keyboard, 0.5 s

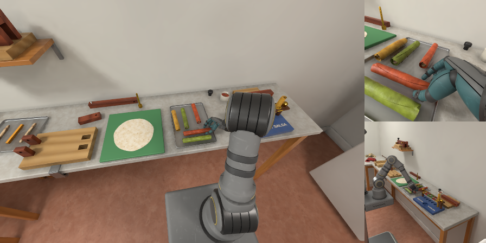R 126 608 456, -58 81 -11, -18 0 98, 17, tips 13 18 105, 13 60 106, 6 36 62. Base. Head -10 50. Camera 630, 0 77 64, 100 0 0

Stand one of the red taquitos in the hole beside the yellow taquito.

> a1 f1 w1 x17 thumb 0 6 0 index 0 -7 0
